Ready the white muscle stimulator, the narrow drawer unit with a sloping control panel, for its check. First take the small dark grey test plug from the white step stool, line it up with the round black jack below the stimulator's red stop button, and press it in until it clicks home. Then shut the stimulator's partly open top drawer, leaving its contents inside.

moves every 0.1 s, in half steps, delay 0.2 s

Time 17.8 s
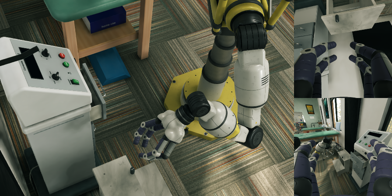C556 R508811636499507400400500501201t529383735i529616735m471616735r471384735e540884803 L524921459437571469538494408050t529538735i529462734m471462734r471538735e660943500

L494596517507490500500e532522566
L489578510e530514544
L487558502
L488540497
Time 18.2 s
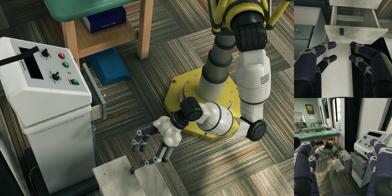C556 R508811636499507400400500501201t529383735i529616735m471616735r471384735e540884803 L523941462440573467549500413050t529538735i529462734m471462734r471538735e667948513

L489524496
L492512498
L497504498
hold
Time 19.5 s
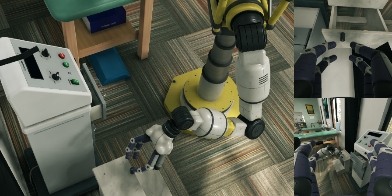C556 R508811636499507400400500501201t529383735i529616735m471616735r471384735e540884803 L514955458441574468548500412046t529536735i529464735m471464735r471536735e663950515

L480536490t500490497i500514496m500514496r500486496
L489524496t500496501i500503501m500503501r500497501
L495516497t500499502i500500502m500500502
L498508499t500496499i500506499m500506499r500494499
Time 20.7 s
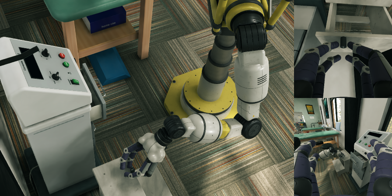C556 R508811636499507400400500501201t529383735i529616735m471616735r471384735e540884803 L508966455440573467548500412022t529524734i529477733m471482733r471520733e661951516

Lt500491497i500512496m500505499r500495499
Lt500479491i500529487m500524488r500476488
Lt500471486i500541479m500535480r500465480
hold
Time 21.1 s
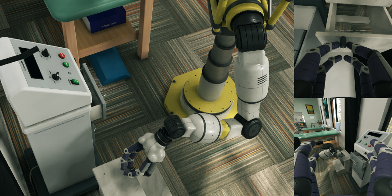C556 R508811636499507400400500501201t529383735i529616735m471616735r471384735e540884803 L508965455440573467548500412018t529522734i529478734m471489732r471511732e661951516

Lt500472487i500542479m500532483r500468483
hold
hold
L500490500
L498476499
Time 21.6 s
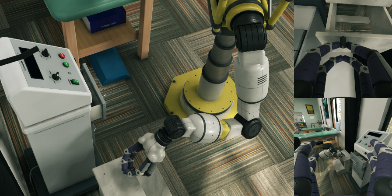C556 R508811636499507400400500501201t529383735i529616735m471616735r471384735e540884803 L508965455440573467548500412016t529521733i529479733m471491730r471509730e661951516

L498456499
L495438501498504499500e479488464
L489412507490516494500e477474430
L482388510480528490500e474458400
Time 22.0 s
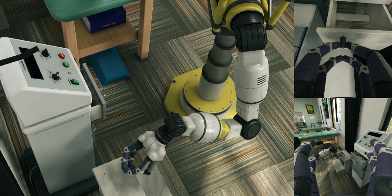C556 R508811636499507400400500501201t529383735i529616735m471616735r471384735e540884803 L508957455440573467547500412016t529521733i529479733m471491730r471509730e659950513

L479382520475538487500e471444385
L476378525471544487500e468434378
L476382532469546486500e467424377
L476390539469548486500
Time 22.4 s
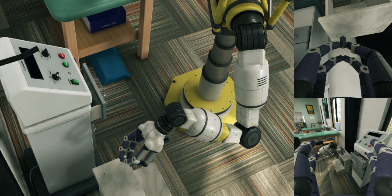C556 R508811636499507400400500501201t529383735i529616735m471616735r471384735e540884803 L503933459437571469524480405016t529521733i529479733m471491730r471509730e653939491

L475392546466550487500
L475400550465552488500
L473408556463552487500
L476414560463552487500
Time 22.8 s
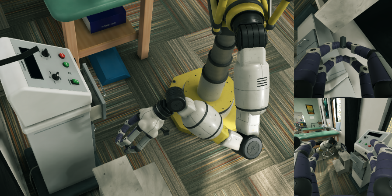C556 R508811636499507400400500501201t529383735i529616735m471616735r471384735e540884803 L498911468434570473489455411016t529521733i529479733m471491730r471509730e646922469

L475422564464550490500
L476428567466550491500
L476434572463552492500
L476440574465550493500e462394442
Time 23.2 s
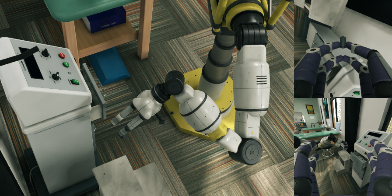C556 R508811636499507400400500501201t529383735i529616735m471616735r471384735e540884803 L493892483431569477454434441016t529521733i529479733m471491730r471509730e636901452

L477450573466546494500e462398451
L479458567468542495500e462414466
L480466565473540495500e461436479
L481472563474538496500e455474497
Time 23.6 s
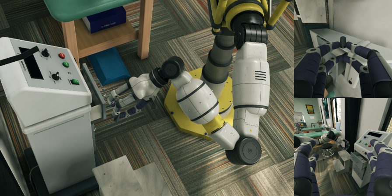C556 R508811636499507400400500501201t529383735i529616735m471616735r471384735e540884802 L489884497429567480438426473016t529521733i529479733m471491730r471509730e626879441

L480478560474536496500e448494509
L478480564473536498500
L477480565473534498500
L477484570472536497500
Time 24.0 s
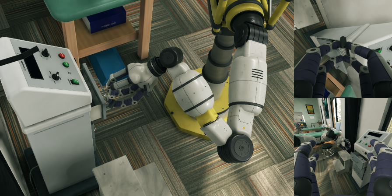C556 R508811636499507400400500501201t529383735i529616735m471616735r471384735e540884802 L485878510426566484433426505016t529521733i529479733m471491730r471509730e615874442

L473488580467538497500
L470492589462542498500
L462496598461544500500
L456502604461544500500
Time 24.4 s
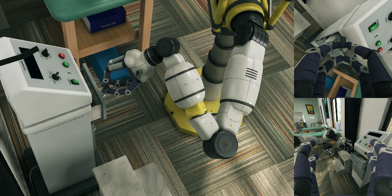C556 R508811636499507400400500501201t529383735i529616735m471616735r471384735e540884802 L479875527424564488437434542016t529521733i529479733m471491730r471509730e597877448

L451508608463540499500
L448514609465538500500
L448518597476528502500
L450520580487516502500
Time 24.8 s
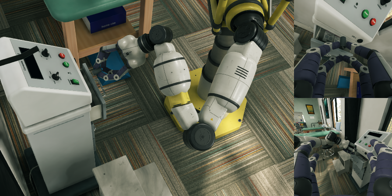C556 R508811636499507400400500501201t529383735i529616735m471616735r471384735e540884802 L469877549422562492454452575016t529521733i529479733m471491730r471509730e575880460

L456518558497508501500
L466514538
L475510522503502502500
L480506509
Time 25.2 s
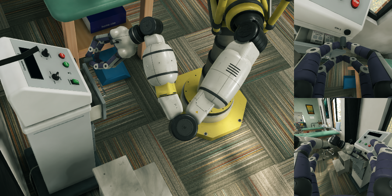C556 R508811636499507400400500501201t529383735i529616735m471616735r471384735e540884802 L460880563422562493460458581016t529521733i529479733m471491730r471509730e563883471

L489504503t500473488i500543478
L496502500
hold
hold
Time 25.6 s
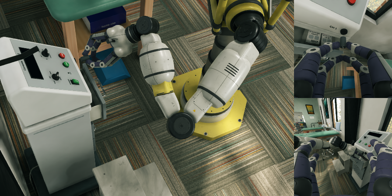C556 R508811636499507400400500501201t529383735i529616735m471616735r471384735e540884803 L457881564422562494460457581016t529521733i529479733m471491730r471509730e562884473

hold
L494500499
L488500497
L481500496
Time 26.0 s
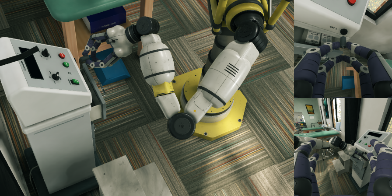C556 R508811636499507400400500501201t529383735i529616735m471616735r471384735e540884803 L456881564421561494460457581016t529521733i529479733m471491730r471509730e563884472

L481500493
L482500491
L485500493
L487498494
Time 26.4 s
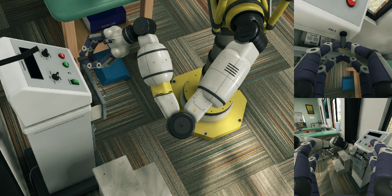C556 R508811636499507400400500501201t529383735i529616735m471616735r471384735e540884803 L453881563422562494460457581016t529521733i529479733m471491730r471509730e562884473

L490498497
L493500496
L493500496
L490500494
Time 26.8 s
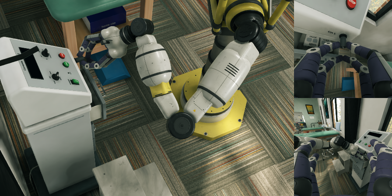C556 R508811636499507400400500501201t529383735i529616735m471616735r471384735e540884803 L451881562421562495460457581016t529521733i529479733m471491730r471509730e562884472

L488500493
L485500491
L483500490
Lt500472487i500541480
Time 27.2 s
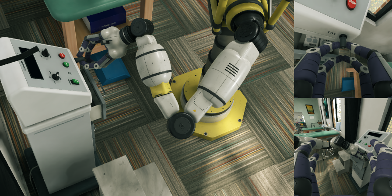C556 R508811636499507400400500501201t529383735i529616735m471616735r471384735e540884803 L450881562421561494460457581016t529521733i529479733m471491730r471509730e562884472

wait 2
L490500494
L497500498
L500500500
L502500501
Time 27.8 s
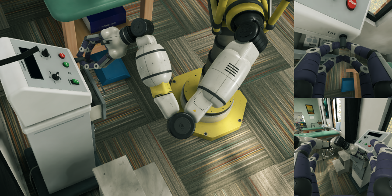C556 R508811636499507400400500501201t529383735i529616735m471616735r471384735e540884803 L450881562421561494460456581016t529521733i529479733m471491730r471509730e562884472

hold
L502500501
hold
hold
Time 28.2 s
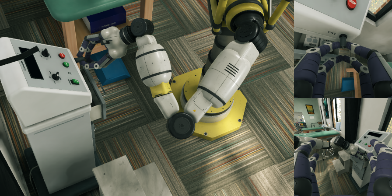C556 R508811636499507400400500501201t529383735i529616735m471616735r471384735e540884803 L450881562421562494460457581016t529521733i529479733m471491730r471510730e562884472

Lt500485494i500522491m500517492r500483492
Lt499500500i500501500m500501500r500499500
L502500501t500502500i500498500m500498500r500502500
Lt500504500i500496500m500496500r500504500
Lt500506500i500495500m500489501r500510501
Lt500506500i500494500m500487502r500512502
Lt500502501i500497501m500489503r500511503
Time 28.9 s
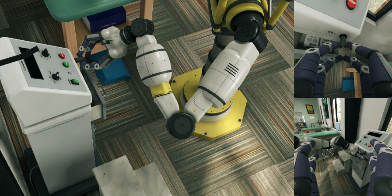C556 R508811636499507400400500501201t529383735i529616735m471616735r471384735e540884803 L451881562421562494460457581026t529526734i529474734m471485731r471515731e562884472

Lm500493502r500507502
L504500500t500506500i500493500m500489501r500512501
L513500506i500493500m500490501
L527500509
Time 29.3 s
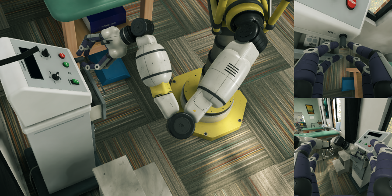C556 R508811636499507400400500501201t529383735i529616735m471616735r471384735e540884803 L451881562421562495460457581034t529530735i529470735m471472734r471528734e562884472

L543502514498500499500
L559506514493500496500e495486497
L573516511484498492500t501501500e483442482
L580526504478498489500e479410473
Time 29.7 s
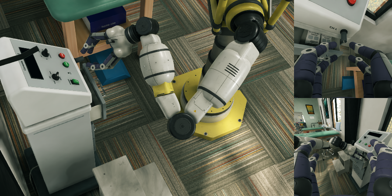C556 R508811636499507400400500501201t529383735i529616735m471616735r471384735e540884803 L462882565422562493460459582045t529535734i529464735m471465735r471535734e563883472

L580538492474500485500e480400472
L569548478475500480500e484406476
L558558470474500477500e486408480
L543564463475500476500e490412482
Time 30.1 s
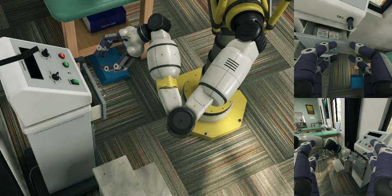C556 R508811636499507400400500501201t529383735i529616735m471616735r471384735e540884803 L476889563425564482458476587046t530536734i529464735m471465735r471535734e560865466

L529570456477500477500e494420487
L507568453482500480500e504438481
L488558453489500484500e514468480
L474542458496500488500
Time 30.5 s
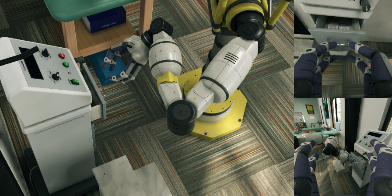C556 R508811636499507400400500501201t529383735i529616735m471616735r471384735e540884803 L482903554433568470456496590046t530536734i529464735m471465735r471535734e559850463

L460524466
L457510474
L461502479
L465500481
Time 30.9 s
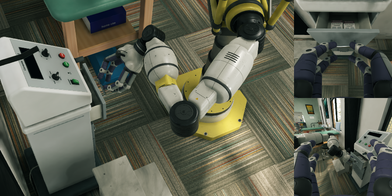C556 R508811636499507400400500501201t529383735i529616735m471616735r471384735e540884803 L475910547437571468456501590046t530536734i529464735m471465735r471535734e562849460

L465498484
L462498482
L457498479t500500501
L457498479
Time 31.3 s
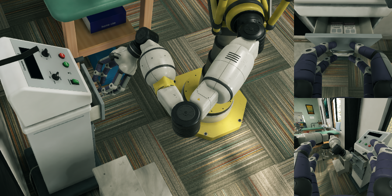C556 R508811636499507400400500501201t529383735i529616735m471616735r471384735e540884803 L469910543437571469456501590046t530536734i529464734m471465735r471535734e563849459

L459498480
L460498481
L466498482
L475498487t500502501
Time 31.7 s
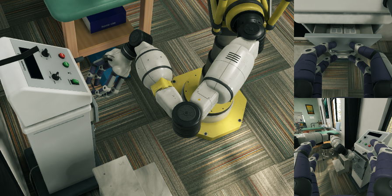C556 R508811636499507400400500501201t529383735i529616735m471616735r471384735e540884803 L461910540437571469456501590045t529535735i529464734m471465735r471535734e563848459

L480498490
L484498492i500501501
L486498492
L488498493t500502500
